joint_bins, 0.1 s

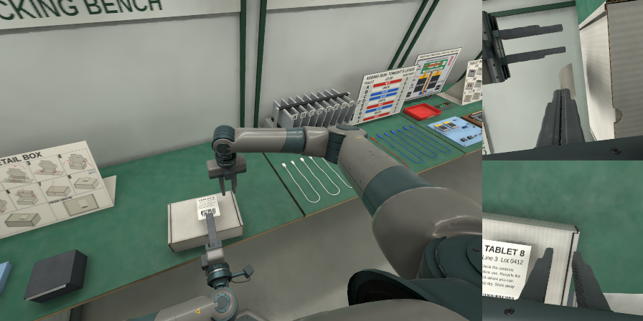R joints 66 32 -82 102 69 -90 74, 572 -135 135, 0 0 -100, -9 -100 0, 30. L joints 22 16 -92 110 -65 -88 -3, 478 -39 144, 99 -9 -6, -6 0 -100, 0. Torso joints 827. Base. Camera 131 -28 774, 65 -24 -72, -34 -94 0

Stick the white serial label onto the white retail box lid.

128 128 128 128 128 128 128 59 127 128 127 121 125 130 135 0 128 128 128 128
